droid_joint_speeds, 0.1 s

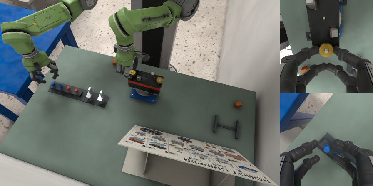R joints 18 1 35 66 135 127 -20, 498 -337 880, 0 0 -100, -72 70 0, 29, tips 19 -23 146, 18 22 146, -18 22 147, -18 -23 147. L joints -31 -16 47 82 121 147 -34, 394 11 928, 0 0 -100, 99 -10 0, 23, tips 19 19 147, 18 -20 147, -18 -5 144, -18 7 143. Torso joints 800. Base. Camera 834 206 1603, -46 -15 -88, -30 95 -1

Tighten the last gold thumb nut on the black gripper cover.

[0.00, 0.00, 0.00, 0.00, 0.00, 0.00, 0.00, 0.77, 0.000, 0.000, 0.000, 0.000, 0.000, 0.000, 0.000, 0.000, 0.000, 0.000, 0.000, 0.000, 0.01, 0.05, -0.08, 0.04, -0.02, 0.03, 0.37, 0.80, 0.001, 0.011, -0.002, 0.000, 0.000, 0.000, 0.000, -0.010, -0.001, 0.000, 0.000, 0.000, 0.000, 0.000, 0.000, 0.00]
